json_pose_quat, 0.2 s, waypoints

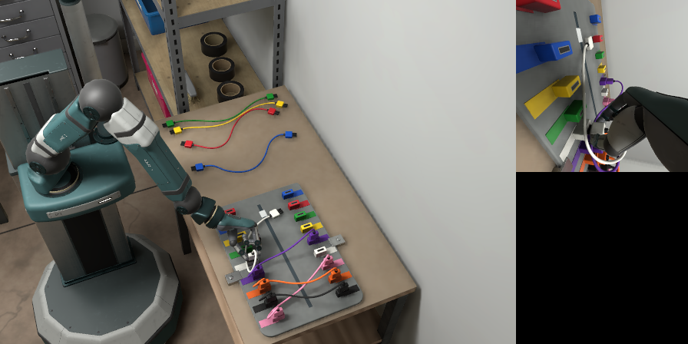R 455 436 53, 68 7 -73, 3 99 12, 9, tips 12 31 123, 16 64 126, 7 45 63. Base. Camera 1272 120 1434, -60 25 -76, 38 92 0
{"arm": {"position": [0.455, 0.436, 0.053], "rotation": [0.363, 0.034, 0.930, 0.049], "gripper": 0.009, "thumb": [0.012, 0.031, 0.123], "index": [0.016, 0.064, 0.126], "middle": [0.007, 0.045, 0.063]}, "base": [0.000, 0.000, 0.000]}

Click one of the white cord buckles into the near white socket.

{"arm": {"position": [0.456, 0.435, 0.041], "rotation": [0.362, 0.042, 0.930, 0.057], "gripper": 0.000, "thumb": [0.020, 0.061, 0.110], "index": [0.021, 0.031, 0.111]}, "base": [0.000, 0.000, 0.001]}
